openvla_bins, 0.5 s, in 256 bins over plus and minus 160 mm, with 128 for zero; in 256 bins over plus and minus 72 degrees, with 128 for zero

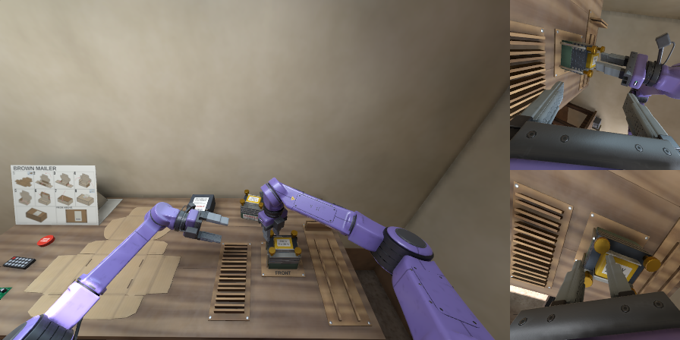R 63 245 667, 0 84 55, 85 -29 44, 35. L -121 216 625, 94 29 19, 34 -78 -52, 94. Base. Camera 1564, 0 -83 -56

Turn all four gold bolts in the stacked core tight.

128 134 148 128 96 107 95 128 128 128 128 128 128 255 128 128 128
